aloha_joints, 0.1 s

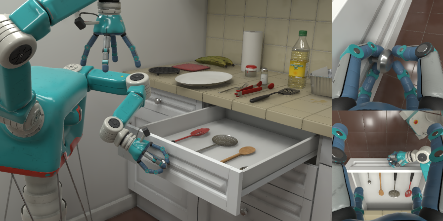R joints 169 78 -118 89 140 -115 -49, 340 -318 1166, 0 0 -100, 0 100 0, 126, tips 0 -73 123, 72 0 123, 0 72 123, -72 0 123. L joints 103 3 -90 92 -150 87 44, 479 -154 794, 84 -20 -50, 1 -92 38, 20, tips 0 18 120, 16 0 121, 0 -16 120, -19 0 121. Torso joints 255. Camera 523 -1318 1347, -3 95 -30, 100 4 2
[1.802, 0.060, -1.563, 1.614, -2.616, 1.512, 0.772, 0.16, 0.000, 0.018, 0.120, 0.016, 0.000, 0.121, 0.000, -0.016, 0.120, -0.019, 0.000, 0.121, 2.941, 1.361, -2.057, 1.554, 2.436, -2.015, -0.852, 1.00, 0.000, -0.073, 0.123, 0.072, 0.000, 0.123, 0.000, 0.072, 0.123, -0.072, 0.000, 0.123, 0.255]

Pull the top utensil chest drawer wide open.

[1.772, 0.010, -1.517, 1.589, -2.649, 1.556, 0.736, 0.04, 0.000, 0.013, 0.118, 0.005, 0.001, 0.115, -0.002, -0.006, 0.115, -0.003, 0.001, 0.113, 2.941, 1.364, -2.058, 1.557, 2.436, -2.014, -0.851, 1.00, 0.000, -0.073, 0.123, 0.072, 0.000, 0.123, 0.000, 0.072, 0.123, -0.072, 0.000, 0.123, 0.256]
